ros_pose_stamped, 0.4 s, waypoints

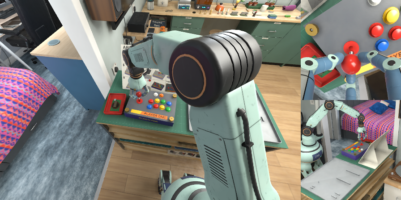R 440 341 133, 0 1 -100, -89 -45 0, 28, tips 0 -22 146, 20 10 146, -20 11 146. Base. Camera 43 219 673, 56 7 -83, 13 -99 0
pose: {position: {x: 0.4395, y: 0.3415, z: 0.1327}, orientation: {x: -0.851, y: 0.525, z: 0.001, w: 0.003}}
gripper: {position: 0.0284}
thumb: {thumb_x: 0.0000, thumb_y: -0.0216, thumb_z: 0.1460}
index: {index_x: 0.0198, index_y: 0.0105, index_z: 0.1458}
middle: {middle_x: -0.0197, middle_y: 0.0112, middle_z: 0.1462}
base: {forward: 0.0000, left: 0.0000, turn_left: 0.000}

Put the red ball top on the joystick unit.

pose: {position: {x: 0.4399, y: 0.3417, z: 0.1214}, orientation: {x: -0.851, y: 0.525, z: 0.001, w: 0.003}}
gripper: {position: 0.0139}
thumb: {thumb_x: 0.0000, thumb_y: -0.0133, thumb_z: 0.1428}
index: {index_x: 0.0102, index_y: 0.0040, index_z: 0.1416}
middle: {middle_x: -0.0089, middle_y: 0.0046, middle_z: 0.1412}
